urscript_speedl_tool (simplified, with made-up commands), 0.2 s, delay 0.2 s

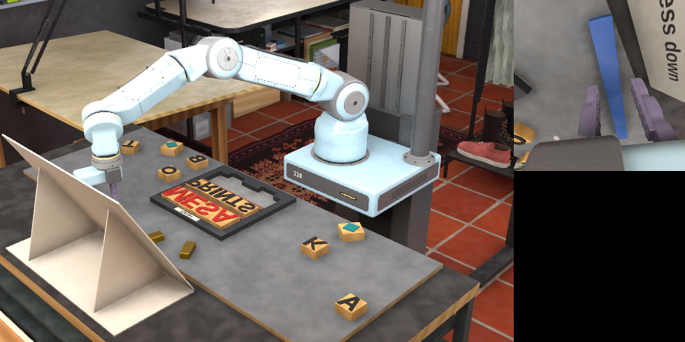R -352 804 1452, 0 100 0, -86 0 -50, 33. Base. Camera 855, -1 45 89, 100 1 0

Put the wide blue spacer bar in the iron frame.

speedl(in_tool([-0.001, 0.004, 0.025, -0.04, -0.01, 0.00]), a=5)
rq_move(255)
set_base([0.000, 0.000, 0.00])
